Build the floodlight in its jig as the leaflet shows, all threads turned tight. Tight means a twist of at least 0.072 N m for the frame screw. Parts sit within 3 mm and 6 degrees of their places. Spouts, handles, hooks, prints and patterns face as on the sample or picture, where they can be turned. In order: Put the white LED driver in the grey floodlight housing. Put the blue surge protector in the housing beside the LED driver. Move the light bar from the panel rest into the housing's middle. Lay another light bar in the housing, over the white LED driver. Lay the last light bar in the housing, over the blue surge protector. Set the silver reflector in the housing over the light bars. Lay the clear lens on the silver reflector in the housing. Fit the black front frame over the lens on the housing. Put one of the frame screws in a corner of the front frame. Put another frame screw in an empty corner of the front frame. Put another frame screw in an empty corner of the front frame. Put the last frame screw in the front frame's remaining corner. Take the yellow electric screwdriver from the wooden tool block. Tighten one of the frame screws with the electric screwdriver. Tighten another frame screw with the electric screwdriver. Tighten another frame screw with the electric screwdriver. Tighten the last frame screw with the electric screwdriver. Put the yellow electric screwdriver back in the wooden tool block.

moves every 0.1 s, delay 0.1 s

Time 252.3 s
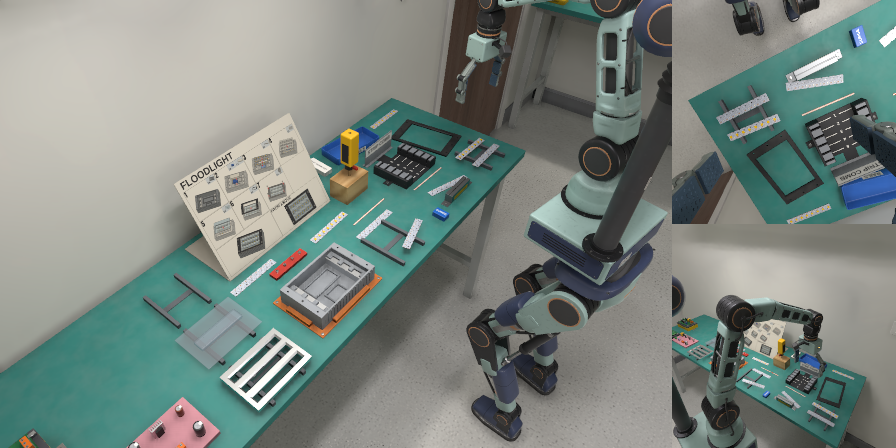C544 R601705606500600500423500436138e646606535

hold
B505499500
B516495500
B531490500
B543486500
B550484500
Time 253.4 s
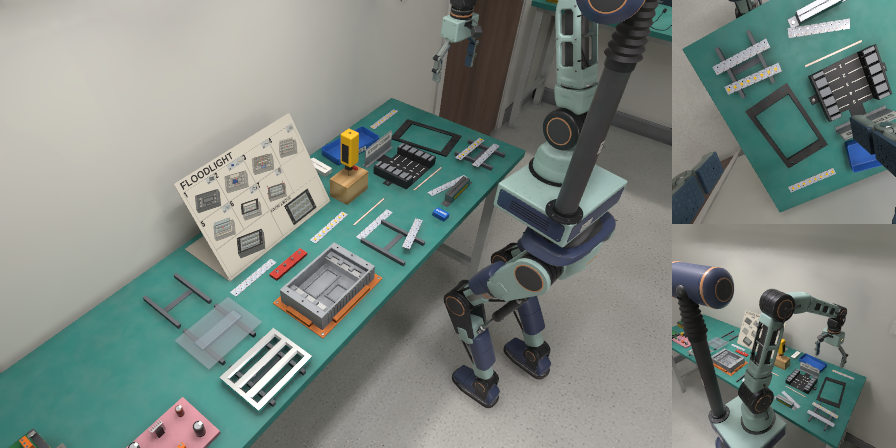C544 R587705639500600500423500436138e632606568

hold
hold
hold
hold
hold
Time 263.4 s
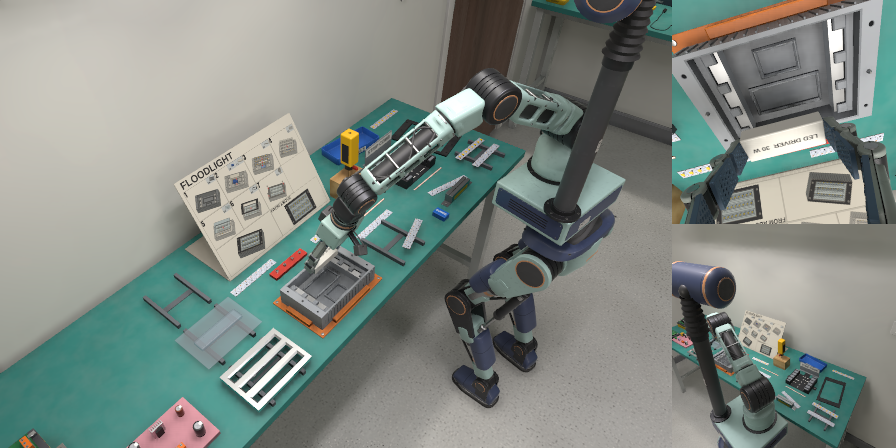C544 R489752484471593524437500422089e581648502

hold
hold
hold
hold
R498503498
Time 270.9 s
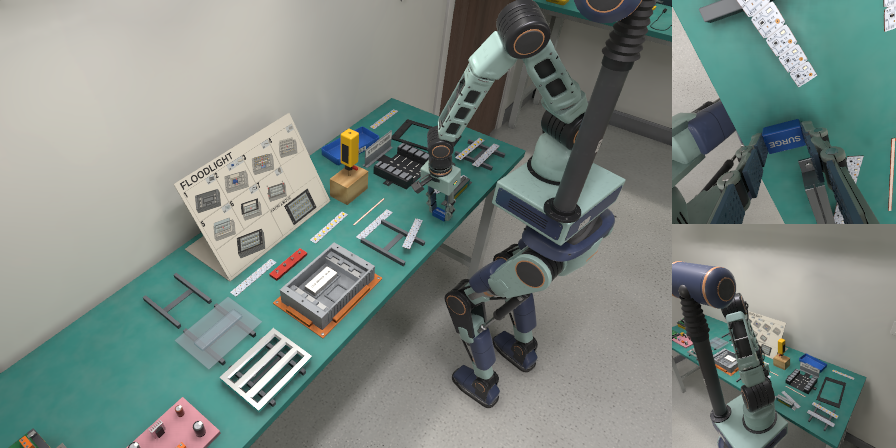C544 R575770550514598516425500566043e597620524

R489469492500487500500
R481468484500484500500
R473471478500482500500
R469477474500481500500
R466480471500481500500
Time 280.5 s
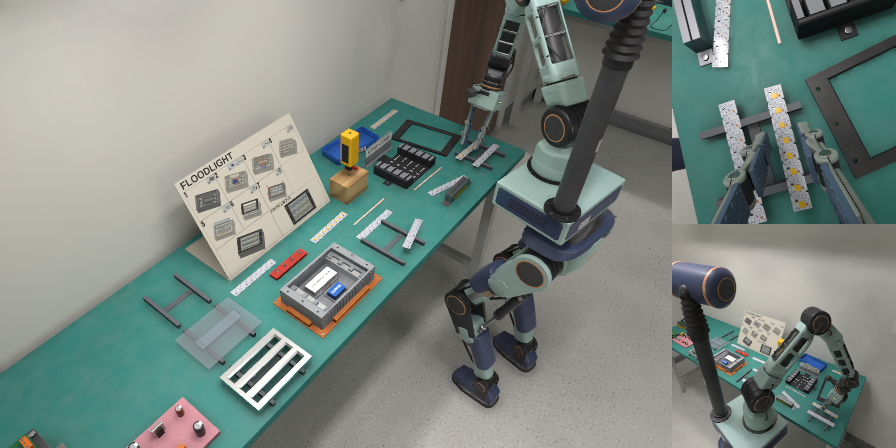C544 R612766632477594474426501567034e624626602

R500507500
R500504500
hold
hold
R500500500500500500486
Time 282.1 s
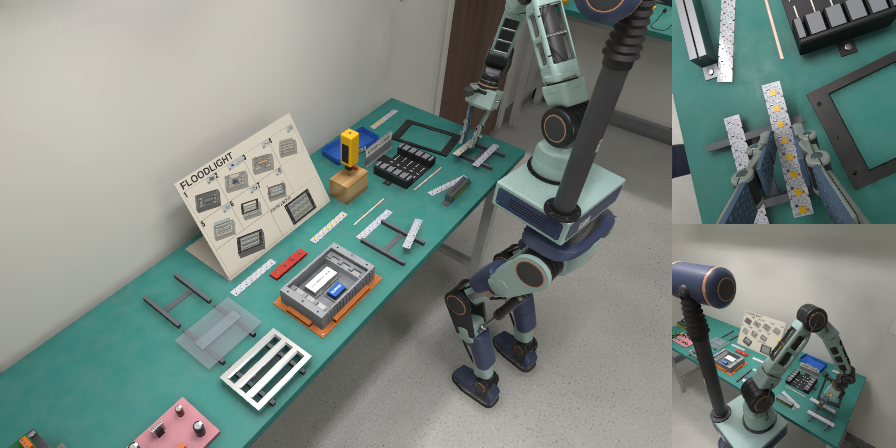C544 R607761628477594475426500567022e623623598

R464487463
R463488462
R465490462
R466491461499499500500
R466491459
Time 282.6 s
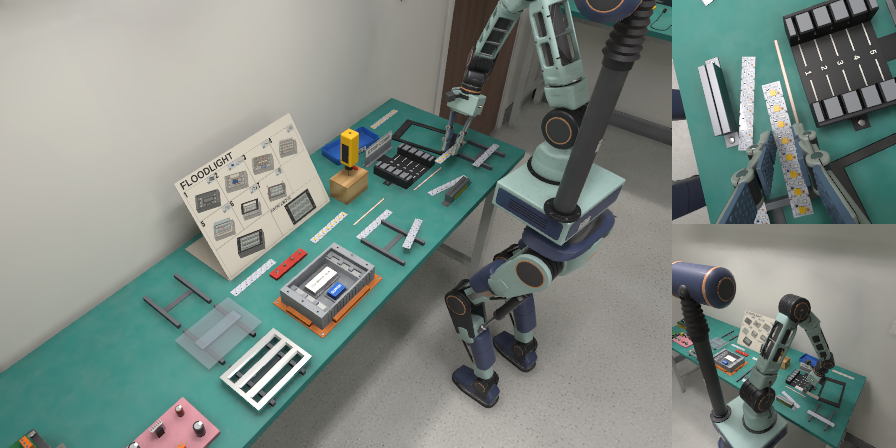C544 R586754605478594474425500566022e619614580

R466492459
R467493460
R467493459
R468493459
R468494458
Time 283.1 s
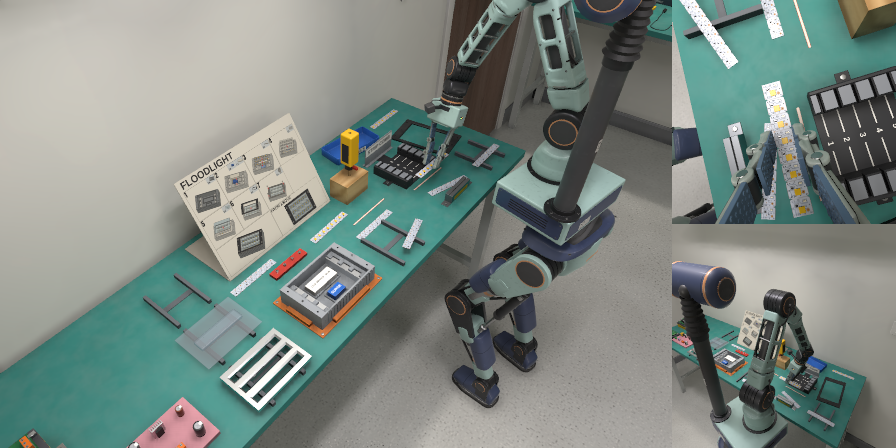C544 R570751585478594474425501566022e617610570

R467494458500499501500
R468495459
R468496458
R468496458
R468496457
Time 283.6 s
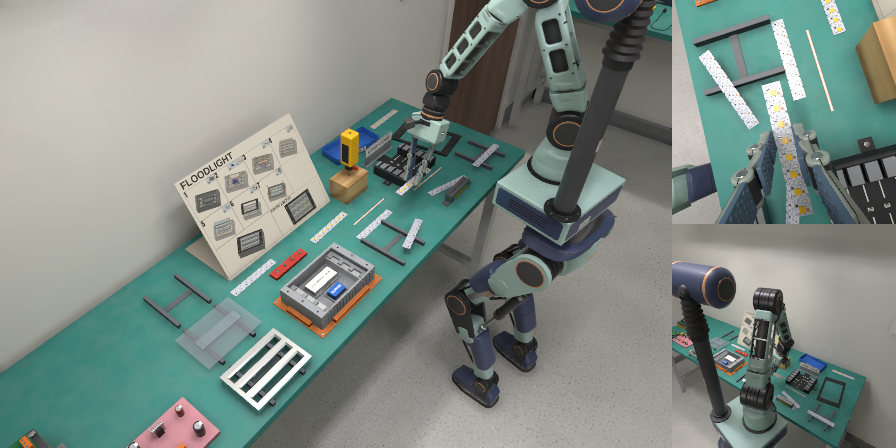C544 R552748561478594474424500565022e614609560

R468497456500499500500
R469498457
R469499458
R469499458
R468499457
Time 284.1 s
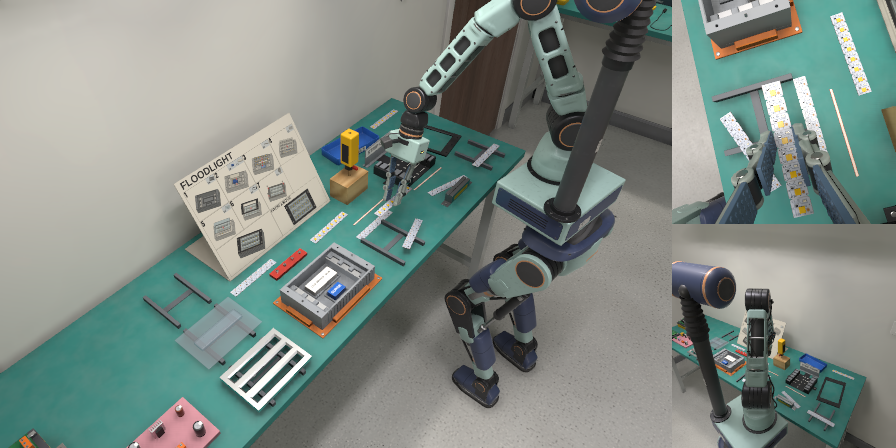C544 R534747535479594474424500565022e604613548

R468501456e481511477
R468502456e481512475
R468502458499499501500e481514476
R469503458e482516477
R468505457e481518476
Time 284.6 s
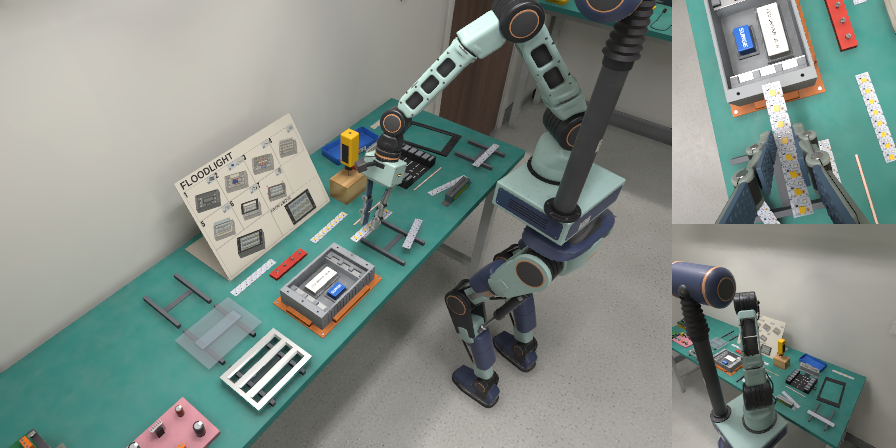C544 R517748511479594473423501564022e594620534

R468506457e481520475
R468508459e481523475
R467509459e481526475
R468511461500500501500e481528477
R470511464
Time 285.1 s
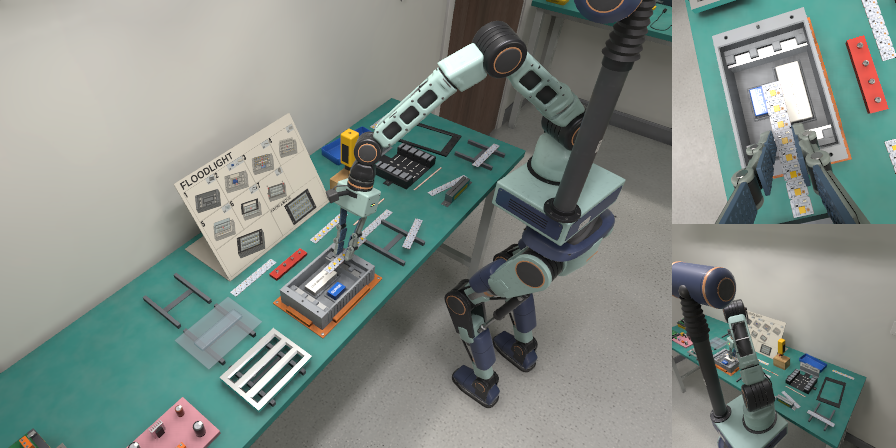C544 R499753487479594474423501564022e583634520

R476511472
R483509481
R491505491
hold
R500499500
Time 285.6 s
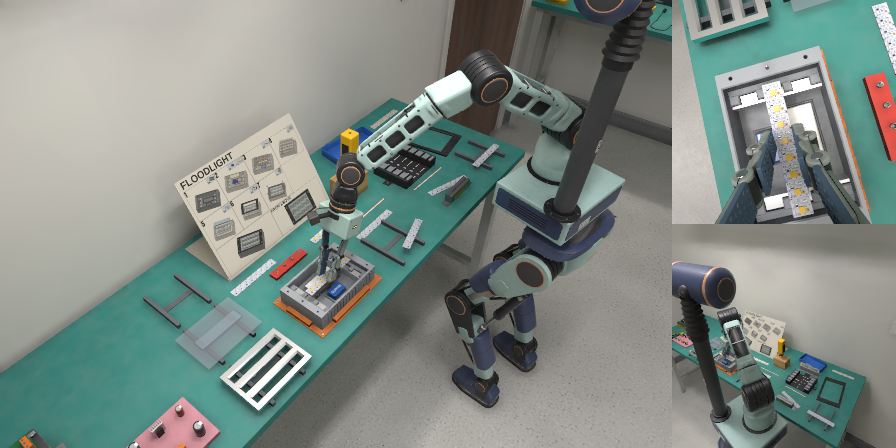C544 R492757478479594474423500564022e579643514

hold
hold
hold
R500504500500499500500
R500508500500499501500
R500513500
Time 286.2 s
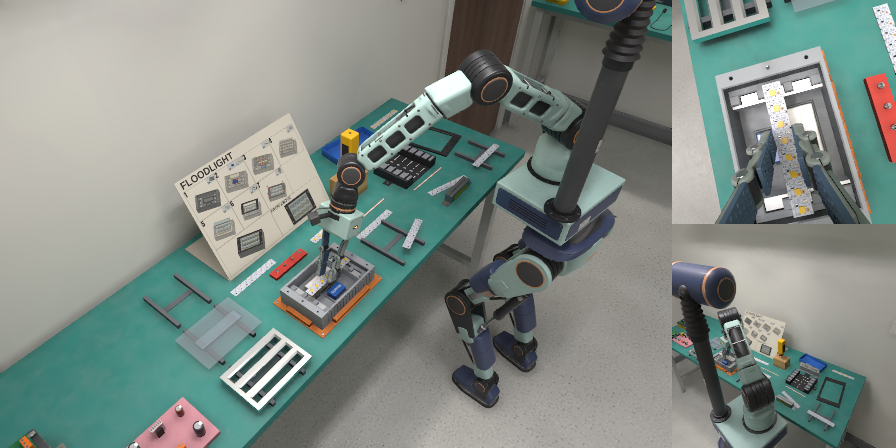C544 R492758478478594473422500563022e578643514

R500516500
R499514500
R499509500
R500504500
hold
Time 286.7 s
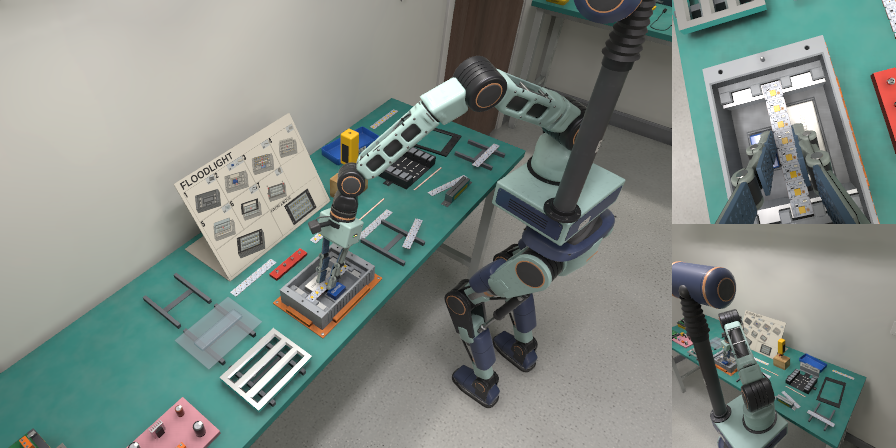C544 R491764478478594473422500563022e576646514

hold
R501501500500500500504
hold
R500497500
R499491500
R500486500
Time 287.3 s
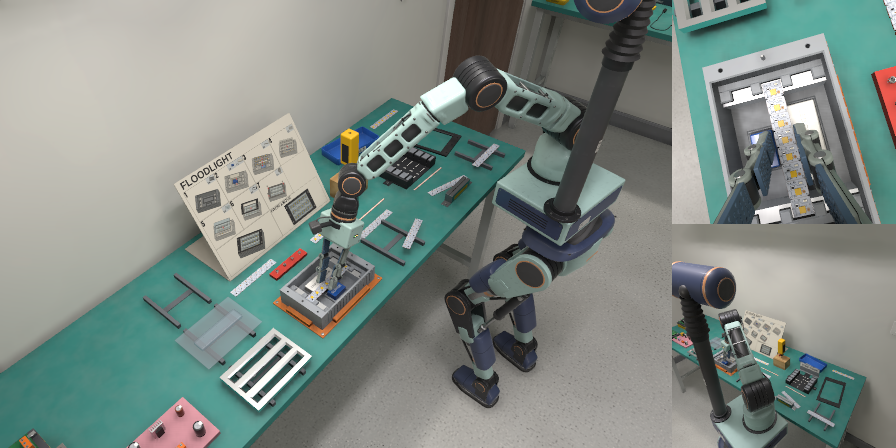C544 R492764478478594473422500563026e576646514

R500484500
R499484505500500500508
R497485514
R495486526
R493486538500499499500
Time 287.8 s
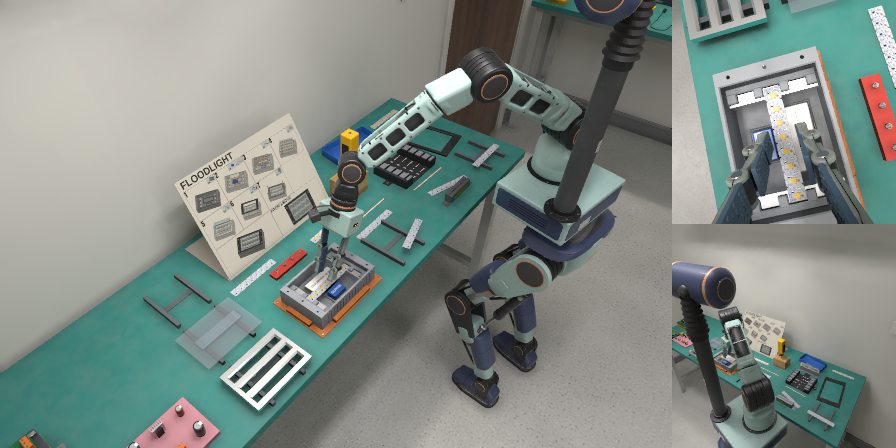C544 R491755482477594473422499563034e579640518

R493487547
R494491550
R496496549
R498502550
R501510550500499500500
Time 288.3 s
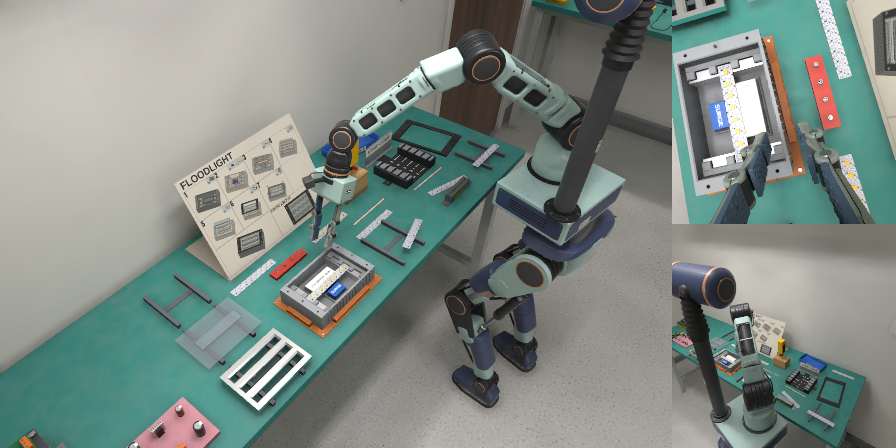C544 R487750508478594473422500562034e577637532

R504516549
R506521546
R507523543
R507521536
R506517527500499499500
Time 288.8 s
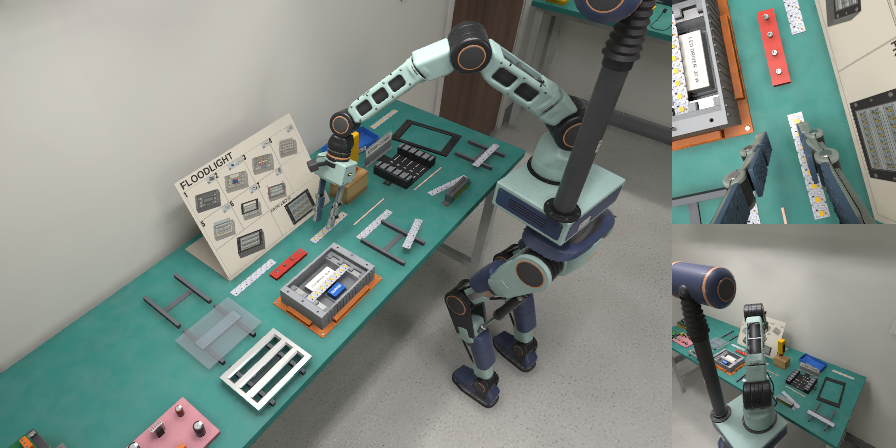C544 R490760533479594473421500562034e574640546

R504511516
R501504507501500500500
hold
hold
hold
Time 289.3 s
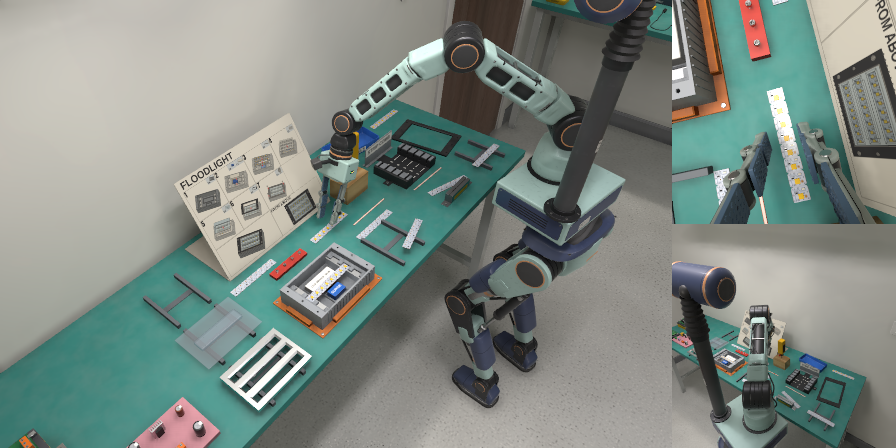C544 R491764539479594473421500561034e573642549

R500508500
R500515500499500500500
R500518500
R500514500
R500510499
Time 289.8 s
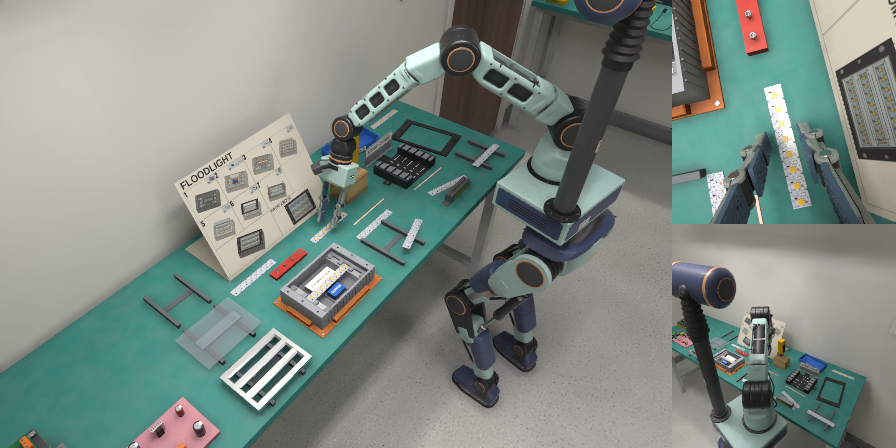C544 R491770539479594472421501561034e570646550

R500507499
R500504500
hold
hold
R500503500500500499486
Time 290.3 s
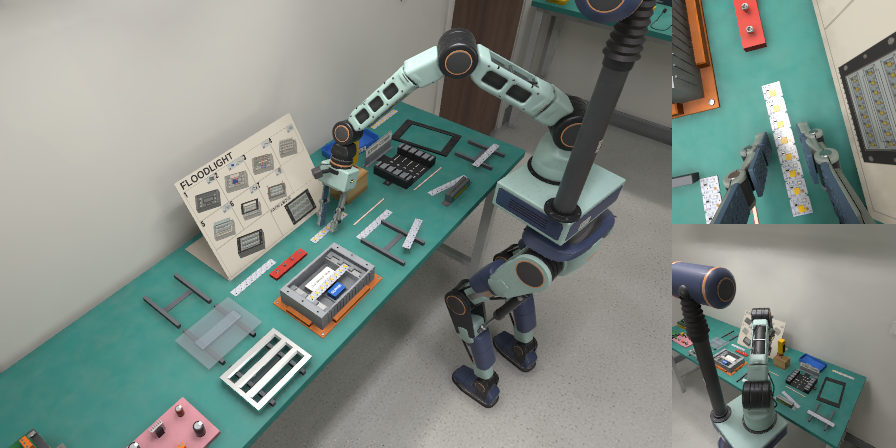C544 R491772539479594472421500561034e570646550

hold
hold
hold
R502502498500500499497
hold
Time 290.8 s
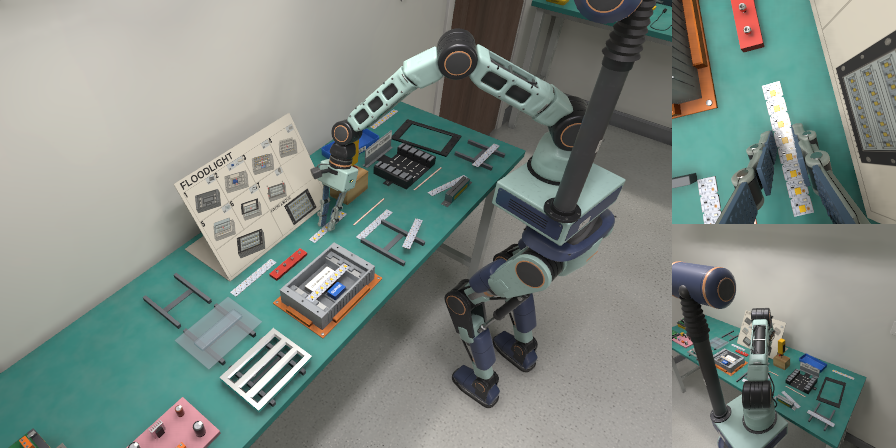C544 R490772540479594473421500561022e570647550

hold
R502502499499500500500
hold
hold
R502497499
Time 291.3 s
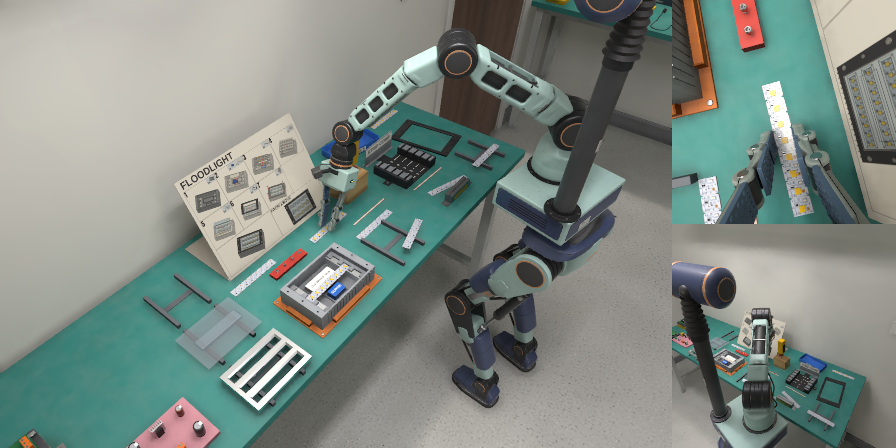C544 R490772539478594472421500561021e570647551

R502492497
R499484492
R499479485
R498476474501500500500
R496474465
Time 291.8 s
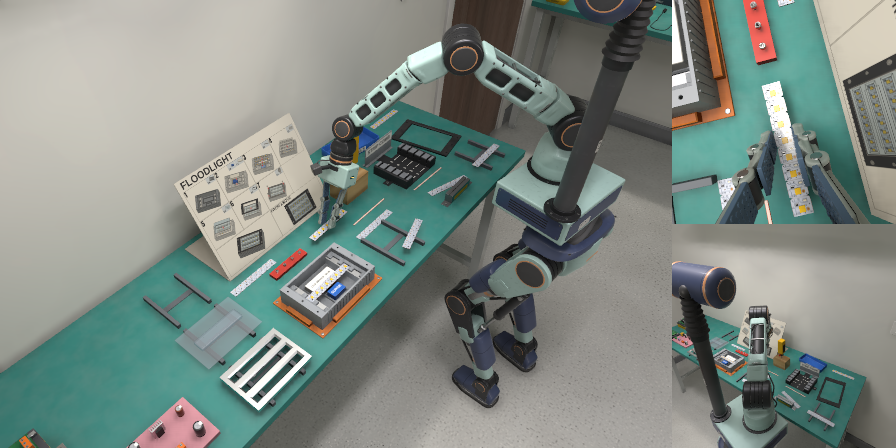C544 R491765535479594472421500561021e572643548

R495474459501501500500
R493476458
R492479456501501501500
R492483454
R492490453
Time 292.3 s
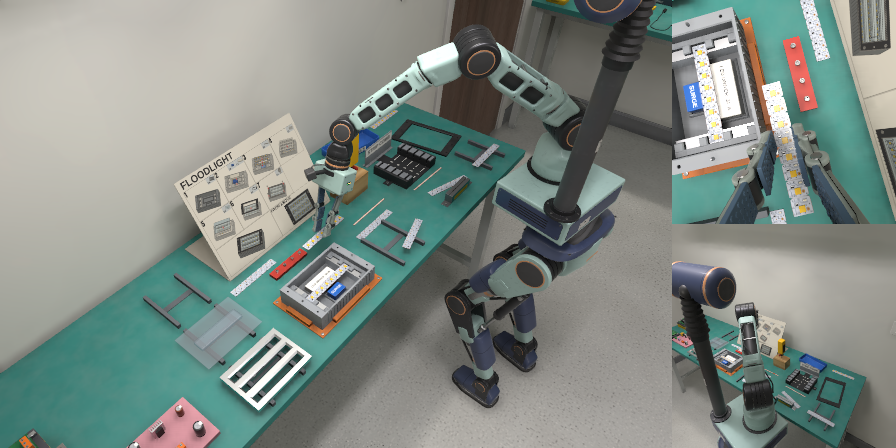C544 R487751509478594474422498562021e577637531

R492497453500500501500
R494506455501501501500
R495511459
R497514468
R499514481500500501500
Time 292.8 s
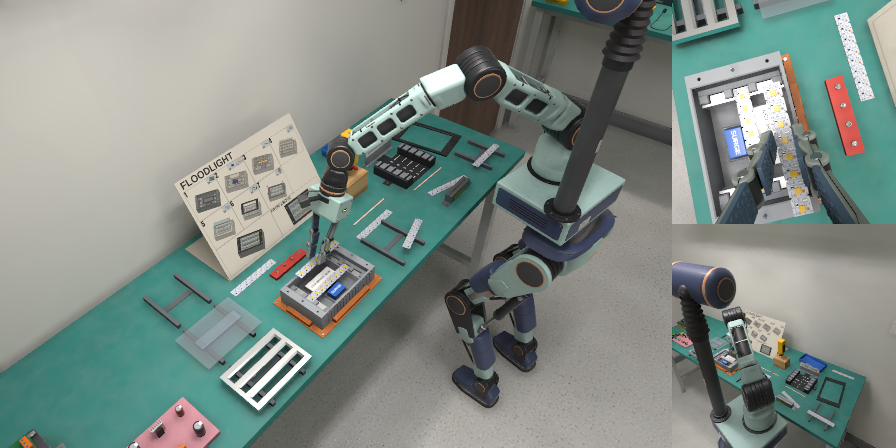C544 R485754486477594476422497563021e576644517

R500508491
hold
hold
hold
R500503500499501501500
